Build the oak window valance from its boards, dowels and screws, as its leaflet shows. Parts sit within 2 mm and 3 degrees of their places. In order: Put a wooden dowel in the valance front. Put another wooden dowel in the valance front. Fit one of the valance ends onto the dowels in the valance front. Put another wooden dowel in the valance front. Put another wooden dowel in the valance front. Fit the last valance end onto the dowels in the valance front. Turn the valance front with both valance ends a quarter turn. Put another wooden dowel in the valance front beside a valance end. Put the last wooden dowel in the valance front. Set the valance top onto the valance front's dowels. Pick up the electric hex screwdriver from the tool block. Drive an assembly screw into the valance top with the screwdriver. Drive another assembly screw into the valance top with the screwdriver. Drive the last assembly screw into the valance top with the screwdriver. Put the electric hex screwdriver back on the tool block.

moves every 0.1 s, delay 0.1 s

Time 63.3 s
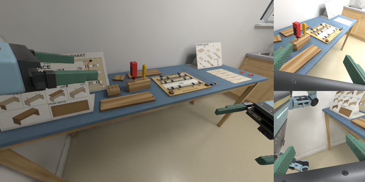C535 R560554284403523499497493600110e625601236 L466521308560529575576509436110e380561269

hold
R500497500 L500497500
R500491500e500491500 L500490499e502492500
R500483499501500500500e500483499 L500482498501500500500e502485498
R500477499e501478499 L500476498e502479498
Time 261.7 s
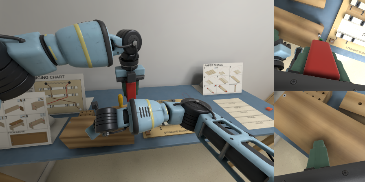C535 R449606321454580538564500577000e551567309 L492566338499600501597500522042e430516293

L499507501
L499510502
L498512502
L498514502
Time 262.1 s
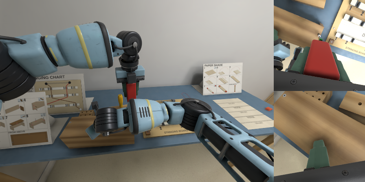C535 R449606321454580539564500577000e551567309 L492566338500600501597500523042e430517293

L498515502
L499515503
L499515503
L499515503
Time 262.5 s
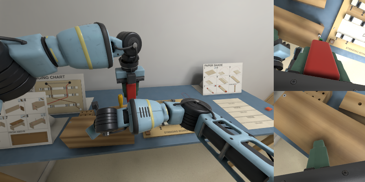C535 R449606322454580539564500577000e551567310 L492567338499600501597501523042e430517293

L499515503
L499515503
hold
L499515503
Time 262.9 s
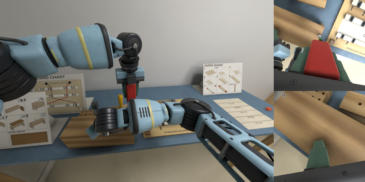C535 R449606321454580539564500577000e551567310 L492567338499600501597501524042e430517293

hold
L499515503
L499515503
L499515503
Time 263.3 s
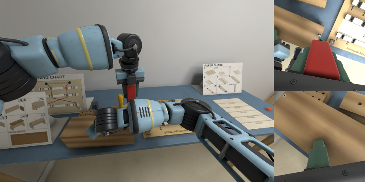C535 R449606321454580539564500577000e551567310 L492568338499600501597501524042e430517294

L499515503
L499515503
L499515503
L499515503
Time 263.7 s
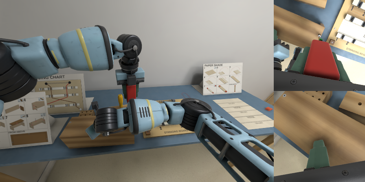C535 R449606321454580539564500577000e551567309 L492569338499600501597501524042e429518294

L499515503
L499516503
hold
L499515503500503500500
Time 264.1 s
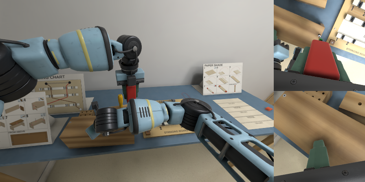C535 R449606321454580539564500577000e551567310 L492569338499600501597500525042e429518294

L499516503
hold
L499516503
hold
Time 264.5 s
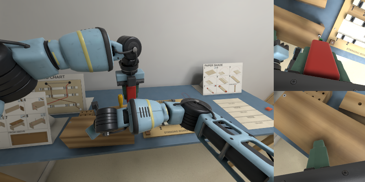C535 R449606321454580539564500577000e551567310 L492570338499600501597500524042e429518294

L499516503
L499516503
L499516503
L499516503
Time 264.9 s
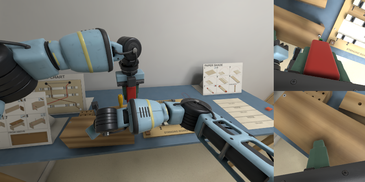C535 R449606321454580539564500577000e551567310 L492570338499600501597500525042e429519294

L499516503
L499516502
L499516502
L500516503
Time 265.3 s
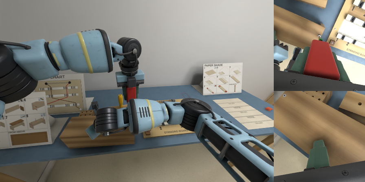C535 R449606321454580539564500577000e551567310 L492571338499600501597500525042e429519294

L500516503
L499516503
L499516503
L499516503
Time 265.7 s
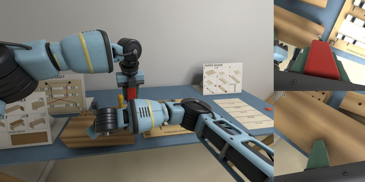C535 R449606321454580539564500577000e551567310 L492571338499600500597500525042e429519294

L499517502
hold
hold
L500516503
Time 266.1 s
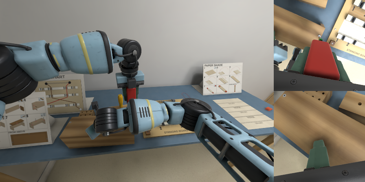C535 R449606321454580539564500577000e551567310 L492572338499600501597500525042e429519294

L500517503
hold
hold
L499516503
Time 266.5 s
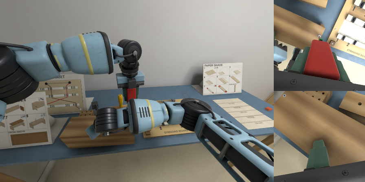C535 R449606321454580539564500577000e551567310 L492572338499600501597501526042e429519294

L499517503
hold
hold
L499517503
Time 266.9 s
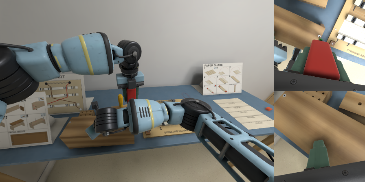C535 R449606321454580539564500577000e551567310 L492573338499600500597501526042e429520294

hold
hold
L500517502
hold
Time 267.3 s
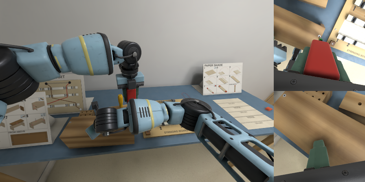C535 R449606321454580539564500577000e551567310 L492573338499600500597500526042e429520294

hold
L499517503
hold
hold
hold
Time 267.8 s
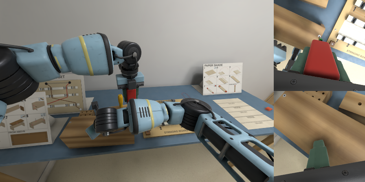C535 R449606322454580539564500577000e551567310 L492573338500600500596500527042e429520295

hold
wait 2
L500517503500502500500
L500515503500500500500
L499512502500500500500
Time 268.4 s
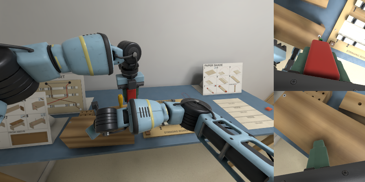C535 R449606321454580539564500577000e551567310 L492573338499600500596501528042e429520295

L499507502
L499503502
L499499502
L499495502
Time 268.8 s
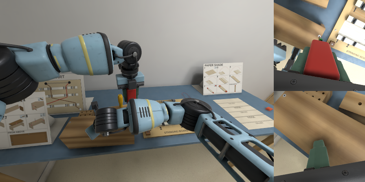C535 R449606321454580539564500577000e551566309 L492573337499600500596501529042e429520294

L499491502
L500494502
hold
L499501501500500500500
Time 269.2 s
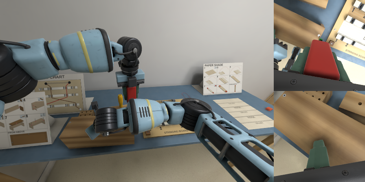C535 R449606321454580539564500577000e551566309 L492570338499600501596500528042e429518293

hold
hold
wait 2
L499503502
L499504502
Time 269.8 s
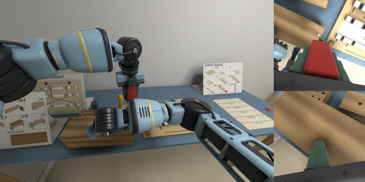C535 R449606321454580538564500577000e551566309 L492570338499600501596500528042e429518293

hold
hold
hold
R502505500498500498500 L492494506
R506493500499501499500 L484487511500501500500
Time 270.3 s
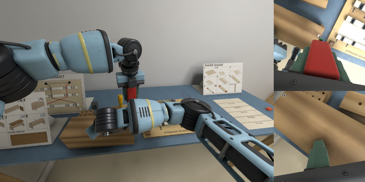C535 R449606321454580538564500577000e551566309 L492571338499600501596500528042e429519293

R518479502499504500500 L475483516
R532470503499506500500 L468484520500502500500
R543477504498508499500e533485504 L463491523499502500500
R547486505497509498500e537488502 L461499524499502500500
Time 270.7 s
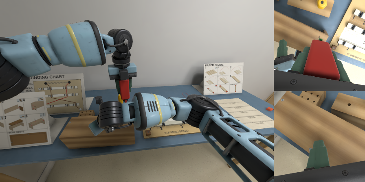C535 R458598321456581540568501573000e558562310 L482564344499600501596500526042e425517292

R549490506497509498500e539492500 L460508525500502500500
R550490505497509498500e540493497 L462514524500502500500
R551491504497510498500e540494495 L465523522500502500500
R551490505497510498500e540493492 L468525520500502500500
